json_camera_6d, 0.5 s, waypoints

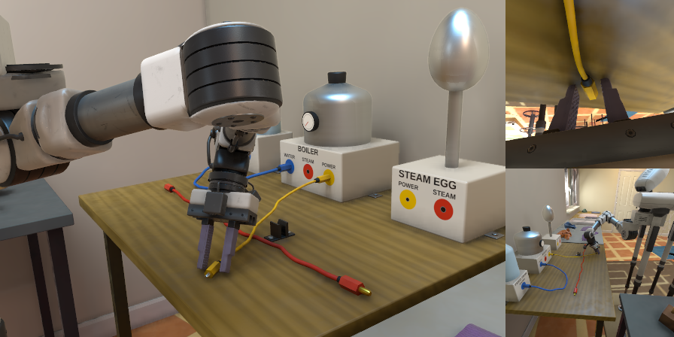R -65 159 755, -15 96 -25, 94 5 -35, 30. Base. Camera 345, -5 -97 -24
{"arm": {"position": [-0.065, 0.159, 0.755], "rotation": [0.320, 0.287, 0.903, 0.936, 0.054, -0.349], "gripper": 0.030}, "base": [0.000, 0.000, 0.000]}

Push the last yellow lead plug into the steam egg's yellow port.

{"arm": {"position": [-0.065, 0.159, 0.755], "rotation": [0.320, 0.286, 0.903, 0.936, 0.053, -0.349], "gripper": 0.000}, "base": [0.000, 0.000, 0.000]}
